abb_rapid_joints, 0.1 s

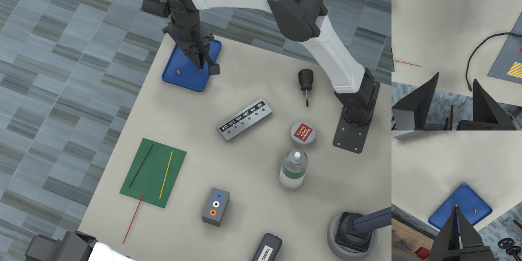R joints -1 36 76 69 89 35, 446 -280 43, -1 1 -100, 58 81 0, 5. L joints 0 25 73 82 91 4, 398 297 129, 1 1 -100, -6 100 1, 75. Camera 140 458 1394, 17 -38 -91, -94 -34 -3
T_ROB_R: MoveAbsJ [-1.1,35.5,75.8,69.2,89.4,34.6], vmax, fine, tool0;
T_ROB_R: g_MoveTo 4.7;
T_ROB_L: MoveAbsJ [0.3,24.6,72.7,82.3,90.6,4.0], vmax, fine, tool0;
T_ROB_L: g_MoveTo 75.0;

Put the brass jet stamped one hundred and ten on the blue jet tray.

T_ROB_R: MoveAbsJ [-1.1,36.3,75.4,69.1,89.4,34.4], vmax, fine, tool0;
T_ROB_R: g_MoveTo 0.0;
